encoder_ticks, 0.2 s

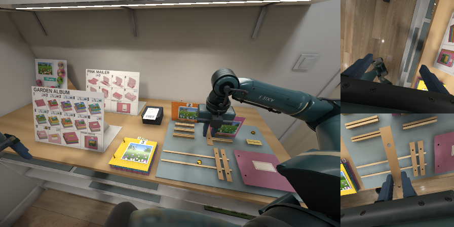R joints 76 68 -64 130 -88 104 -92, 345 -273 184, 3 -3 -100, -47 -88 1, 19. L joints 136 68 -126 124 -83 91 109, 375 326 218, 9 15 -98, 86 -51 0, 108. Torso joints 369. Base. Camera 111 -30 511, 75 -27 -61, -34 -94 0
2910,2827,1324,3526,1044,3232,1003,19,3590,2827,619,3455,1109,3088,3292,108,369,0,0,2048

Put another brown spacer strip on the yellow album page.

2921,2700,1288,3510,1012,3239,1115,0,3590,2828,619,3454,1109,3088,3291,108,369,0,0,2048
